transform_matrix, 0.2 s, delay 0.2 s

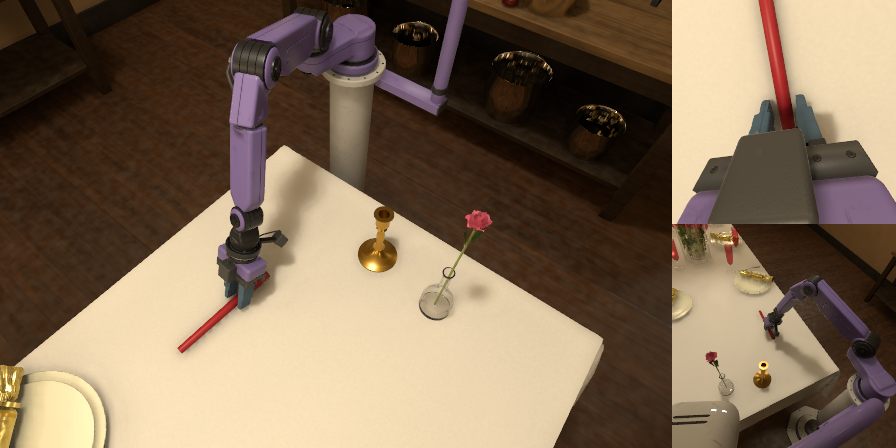R 585 145 21, 35 3 -93, -6 -100 -5, 32. Camera 799 574 900, -46 -36 -81, -62 78 1
matrix: 0.933 -0.062 0.355 0.585 -0.077 -0.997 0.029 0.145 0.352 -0.055 -0.934 0.021; gripper: 0.032

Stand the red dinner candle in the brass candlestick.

matrix: 0.932 -0.061 0.356 0.585 -0.076 -0.997 0.030 0.146 0.353 -0.055 -0.934 0.021; gripper: 0.000
